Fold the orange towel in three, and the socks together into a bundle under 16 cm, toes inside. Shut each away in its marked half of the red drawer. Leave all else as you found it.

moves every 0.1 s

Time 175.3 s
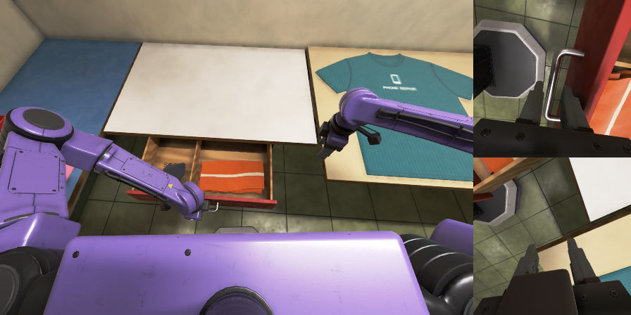C564 R580645327500600500533500594046e634562269 L472689286500600505508495600028e409581301

L503519539511500499500e506513500
L504510557516500499500e503505501
R500501500 L504504568518500498500
L505501573520500498500
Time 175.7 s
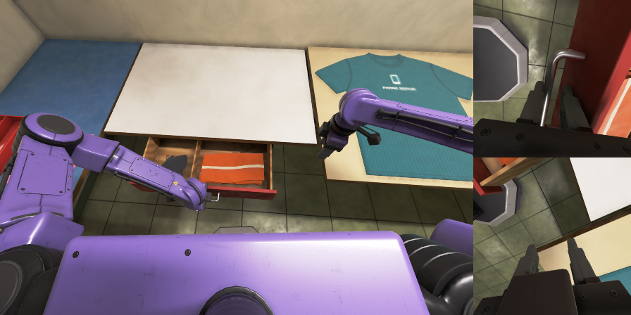C564 R580645327500600500533500594046e633562270 L473694301501598519507481598027e411584301

L505499573520500499500
L505498574521500499500e506505502
L505496572520500499500
L505496569519500499500
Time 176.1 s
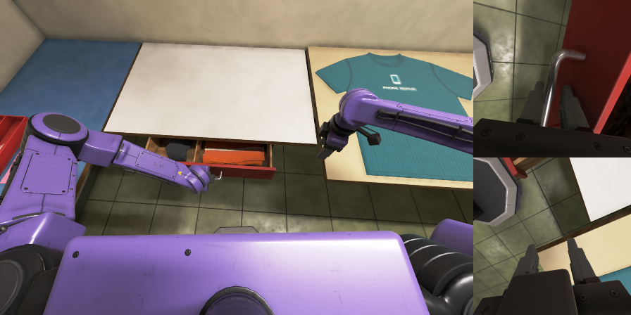C564 R580645327500600500533500594046e634562269 L474694322503593538507462592027e413585302

L505497564517500499500
L504497557514500499500
L503498549510500499500
L503498537506500499500
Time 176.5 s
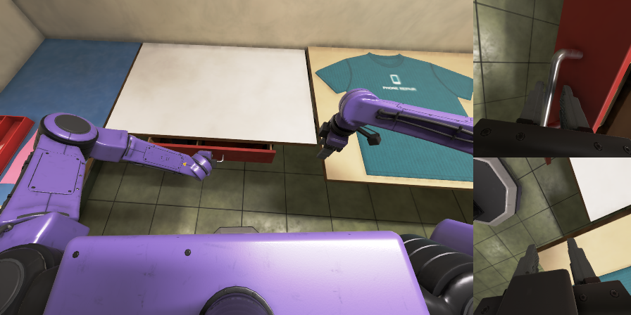C564 R580645327500600500533500594046e634562269 L476694344504584555506445583027e417587303

L502499526
L501499518
L501499514501500500500
L500499510
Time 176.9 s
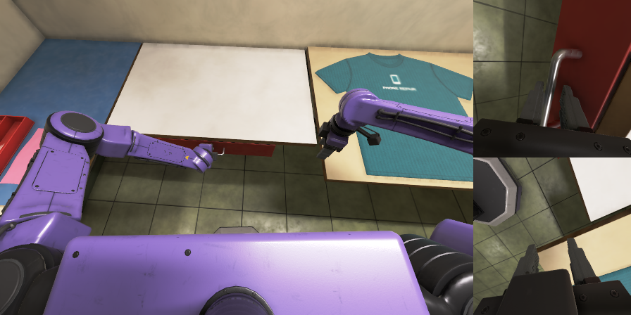C564 R580645327500600500533500594046e634562269 L477693352505582557506443582027e420587305

hold
hold
L500500503
R500500501
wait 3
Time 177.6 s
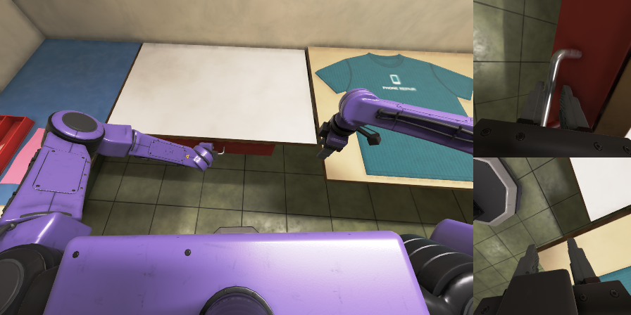C564 R580645327500600500533500594046e634562270 L477693353504582557506443582026e420587305

L499491495e493498498
L499483487e486493496
L498474478
L498470471
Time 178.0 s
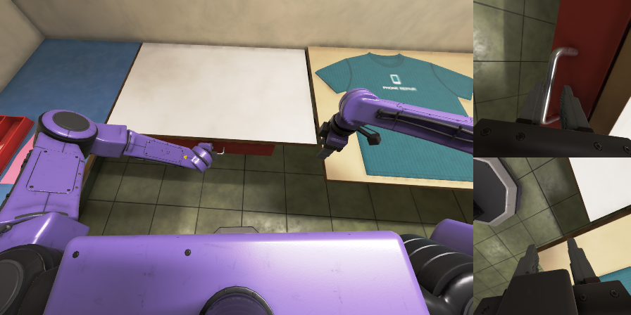C564 R580645327500600500533500594046e633562269 L476689349504582557506443582028e416585303

L497462463498500500500
L497455456496500500500
L497451451495500501500
L497450450494500501500
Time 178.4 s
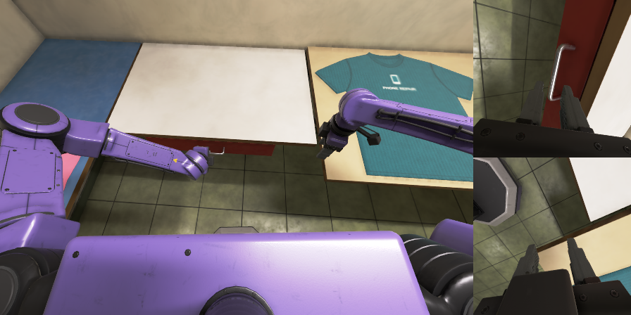C564 R580645327500600500533500594046e633562269 L475675337505583555506445583028e409576301

L497455454494500501500e479474489
L497462461
L498476474
L498488486
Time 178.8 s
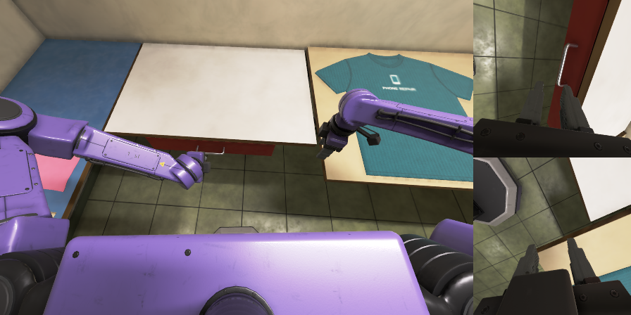C564 R580645327500600500533500594046e633562270 L475663325504586551507449586028e402569298

hold
hold
L500500499499500500500
hold
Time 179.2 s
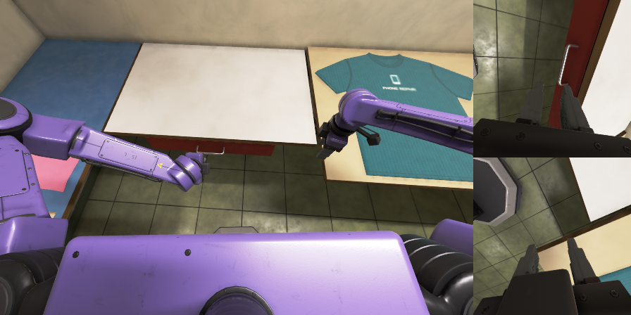C564 R580645327500600500533500594046e633562269 L474662322504586550507449586028e402568297

L500500500
hold
hold
hold
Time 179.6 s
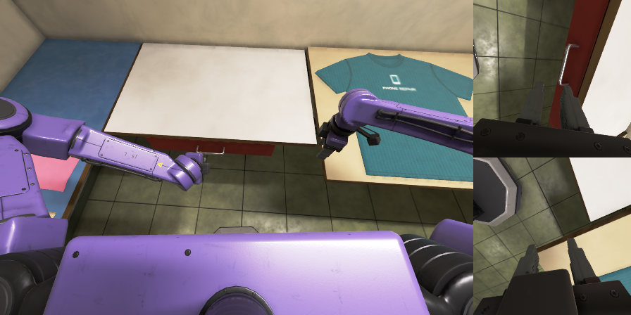C564 R580645327500600500533500594046e633562269 L474662322504587550507450586028e402568297

hold
hold
hold
hold
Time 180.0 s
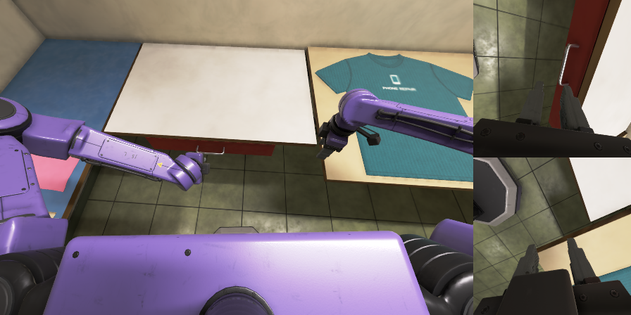C564 R580645327500600500533500594046e633562269 L474662322504587550507450586028e402568297

hold
hold
hold
hold
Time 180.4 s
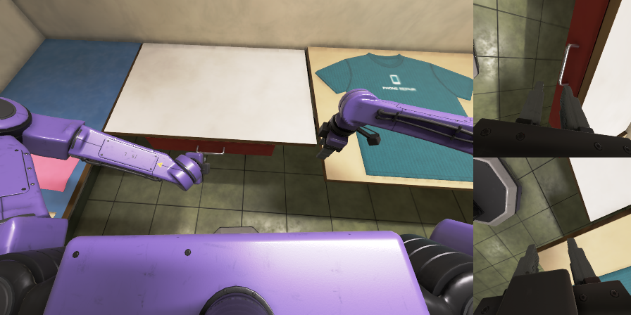C564 R580645327500600500533500594046e633562269 L474662322504587550507450586028e402568297

done
